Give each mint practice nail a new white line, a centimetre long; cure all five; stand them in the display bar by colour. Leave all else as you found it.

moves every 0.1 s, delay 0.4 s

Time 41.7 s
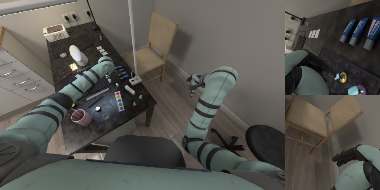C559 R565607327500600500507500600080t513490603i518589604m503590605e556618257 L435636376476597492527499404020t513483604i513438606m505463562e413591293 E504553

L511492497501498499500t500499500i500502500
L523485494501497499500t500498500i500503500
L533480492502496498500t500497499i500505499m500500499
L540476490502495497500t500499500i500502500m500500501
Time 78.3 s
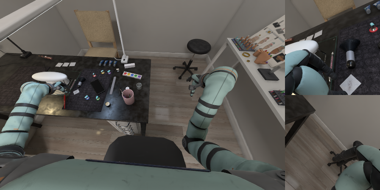C559 R566607328500600500507500600080t513490603i518589604m503590605e557618258 L371636343523597512543500410014t513479605i513442606m505464562e382595244 E504553

R500505499e524508499 L500497499e498503500
R501510499e532512499 Le496506500
R502513499e534514501 Le494508500
R501515500e535515502 Le493509500
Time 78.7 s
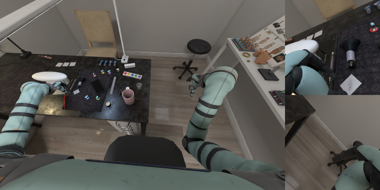C559 R566607328500600500507500600080t513490603i518589604m503590605e557618257 L371636343523597512543500410014t513479605i513442606m505464562e382595244 E504553

R501516499e527516503 Le493509500
R501515499e511517504 Le493509500
R501512499e509515504 L501498499e495508501
R500508499e515509503 Le496506501
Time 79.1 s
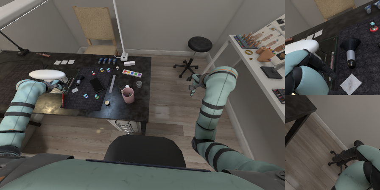C560 R566607325501600500507500600080t513490603i518589604m503590605e570618255 L371632341523597512544500410014t513479605i513442606m505464562e381593242 E504553

R501503498e511504502 L501498499
R501499498e504501501
hold
hold
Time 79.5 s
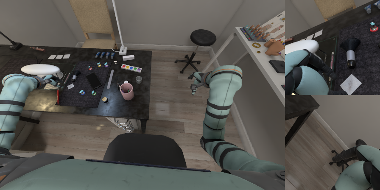C562 R565606321501600500507500600080t513490603i518589604m503590605e577616251 L370623336523597512544500410014t513479605i513442606m505464562e377588237 E504553

hold
hold
E514494
E541483
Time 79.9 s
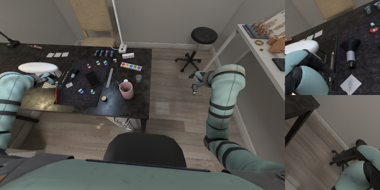C562 R565605320500600500507500600080t513490603i518589604m503590605e580615251 L370621335523597512544500410014t513479605i513442606m505464562e377587236 E504553

E574469
E602457
E616451
E613452
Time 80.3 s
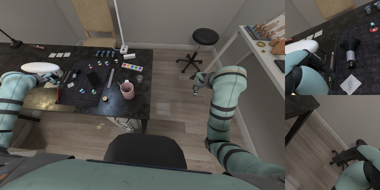C562 R568605318500600500510500600080t513490603i518589604m503590605e581616248 L373621339524597511541500409014t513479605i513442606m505464562e377587239 E506552

E592461
E559475
hold
hold
